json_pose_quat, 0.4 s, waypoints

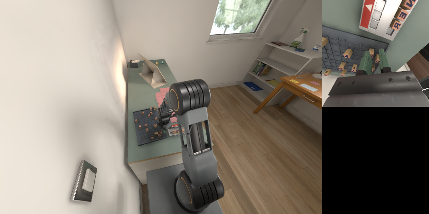R 438 43 69, 1 0 -100, -85 -53 0, 21. Base. Head -11 46. Camera 19 150 746, 68 -14 -72, -20 -98 0
{"arm": {"position": [0.438, 0.043, 0.069], "rotation": [0.000, -0.875, 0.484, -0.003], "gripper": 0.021}, "base": [0.000, 0.000, 0.000], "head": [-0.201, 0.800]}

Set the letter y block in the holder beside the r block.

{"arm": {"position": [0.463, 0.136, 0.062], "rotation": [0.001, -0.996, 0.090, -0.003]}, "head": [-0.202, 0.798]}
